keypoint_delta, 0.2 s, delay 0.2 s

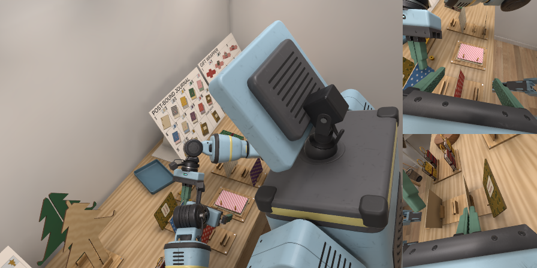R -135 983 790, -20 70 -69, -86 21 46, 2. L -26 926 703, 32 71 62, 89 -1 -46, 110. Base. Camera 1056, -5 64 77, 100 7 0

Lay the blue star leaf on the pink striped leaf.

R499490502495501501503499497 L500500500 B500500500
